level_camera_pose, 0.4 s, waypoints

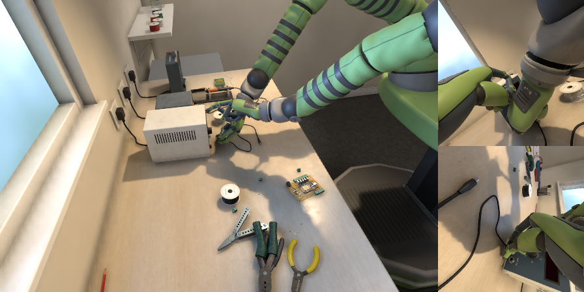R -48 611 759, -70 70 12, -5 12 -99, 0, tips 18 36 147, 19 57 145, 7 36 75. L -19 539 722, -60 78 18, 75 62 -23, 0, tips 35 -91 108, 33 -119 144, 6 -30 68. Camera 638, -5 66 75, 100 7 0
R488653440430570512495512401000t500500500i500500500m500500500 L495635431440578518575562477000t500500500i500500500m500500500

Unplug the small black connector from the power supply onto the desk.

R492653440t500508499i499483492m500500496 L496634430441579517576562478000i494491497
